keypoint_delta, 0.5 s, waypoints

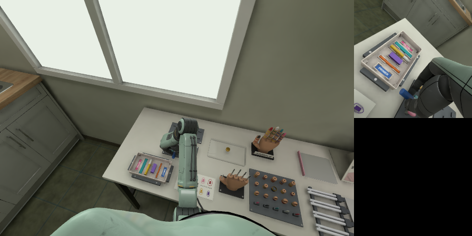R -17 775 434, 25 97 3, -94 23 27, 3, tips 20 40 148, 21 69 150, 8 54 76, -14 51 68. Base. Head 41 49. Camera 847, 0 75 66, 100 0 0

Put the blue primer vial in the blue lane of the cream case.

R419524445545477469555483463t501506499i501493498m500500500r500500501 B500500501 E495501
